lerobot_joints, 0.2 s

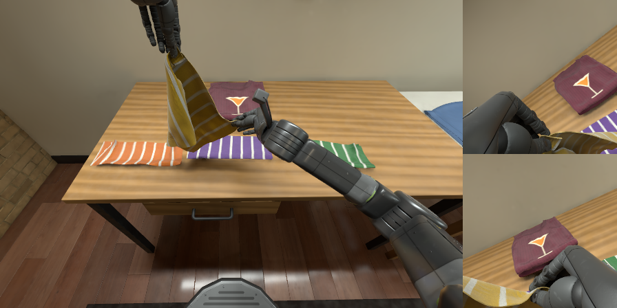R joints 52 29 -54 114 14 -69 118, 553 -15 1006, 41 74 -53, 87 -50 -2, 0, tips 14 42 125, 21 50 126, 4 49 126, -12 47 122, -28 49 109. L joints 136 31 -108 90 91 -72 58, 549 127 1219, 9 0 -100, -100 0 -9, 0, tips 15 -37 126, 21 -52 126, 1 -50 127, -12 -47 122, -28 -49 109. Torso joints 284. Base. Head 0 46. Camera 96 0 1377, 66 0 -75, 0 -100 0
{"right_j1.pos": 51.9, "right_j2.pos": 28.6, "right_j3.pos": -53.9, "right_j4.pos": 114.4, "right_j5.pos": 14.2, "right_j6.pos": -69.1, "right_j7.pos": 117.9, "right_grip.pos": 0, "right_thumb_x.pos": 14.3, "right_thumb_y.pos": 41.6, "right_thumb_z.pos": 124.8, "right_index_x.pos": 21.4, "right_index_y.pos": 50.4, "right_index_z.pos": 125.7, "right_middle_x.pos": 4.3, "right_middle_y.pos": 49.4, "right_middle_z.pos": 126.0, "right_ring_x.pos": -12.2, "right_ring_y.pos": 47.3, "right_ring_z.pos": 121.9, "right_little_x.pos": -27.9, "right_little_y.pos": 49.1, "right_little_z.pos": 109.3, "left_j1.pos": 135.8, "left_j2.pos": 31.1, "left_j3.pos": -108.5, "left_j4.pos": 89.9, "left_j5.pos": 90.9, "left_j6.pos": -72.2, "left_j7.pos": 58.4, "left_grip.pos": 0, "left_thumb_x.pos": 15.1, "left_thumb_y.pos": -37.1, "left_thumb_z.pos": 125.9, "left_index_x.pos": 20.9, "left_index_y.pos": -51.7, "left_index_z.pos": 126.0, "left_middle_x.pos": 1.3, "left_middle_y.pos": -50.3, "left_middle_z.pos": 127.0, "left_ring_x.pos": -12.2, "left_ring_y.pos": -47.0, "left_ring_z.pos": 121.9, "left_little_x.pos": -27.7, "left_little_y.pos": -48.6, "left_little_z.pos": 109.4, "t1.pos": 284.1, "forward.pos": 0.0, "left.pos": 0.0, "turn_left.pos": 0.0, "pan.pos": 0.0, "tilt.pos": 45.8}

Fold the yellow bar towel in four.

{"right_j1.pos": 55.0, "right_j2.pos": 32.4, "right_j3.pos": -53.3, "right_j4.pos": 116.1, "right_j5.pos": 22.1, "right_j6.pos": -70.8, "right_j7.pos": 112.2, "right_grip.pos": 0, "right_thumb_x.pos": 18.8, "right_thumb_y.pos": 72.0, "right_thumb_z.pos": 110.5, "right_index_x.pos": 19.1, "right_index_y.pos": 32.4, "right_index_z.pos": 117.7, "right_middle_x.pos": 4.8, "right_middle_y.pos": 40.6, "right_middle_z.pos": 121.6, "right_ring_x.pos": -12.2, "right_ring_y.pos": 47.8, "right_ring_z.pos": 121.8, "right_little_x.pos": -27.9, "right_little_y.pos": 49.1, "right_little_z.pos": 109.3, "left_j1.pos": 134.3, "left_j2.pos": 34.1, "left_j3.pos": -106.1, "left_j4.pos": 91.4, "left_j5.pos": 93.2, "left_j6.pos": -69.3, "left_j7.pos": 49.5, "left_grip.pos": 0, "left_thumb_x.pos": 18.7, "left_thumb_y.pos": -72.0, "left_thumb_z.pos": 110.2, "left_index_x.pos": 19.3, "left_index_y.pos": -33.8, "left_index_z.pos": 118.0, "left_middle_x.pos": 4.9, "left_middle_y.pos": -39.3, "left_middle_z.pos": 120.9, "left_ring_x.pos": -12.2, "left_ring_y.pos": -47.1, "left_ring_z.pos": 121.9, "left_little_x.pos": -27.5, "left_little_y.pos": -49.4, "left_little_z.pos": 109.4, "t1.pos": 284.1, "forward.pos": 0.1, "left.pos": 0.3, "turn_left.pos": 0.0, "pan.pos": 0.0, "tilt.pos": 45.8}
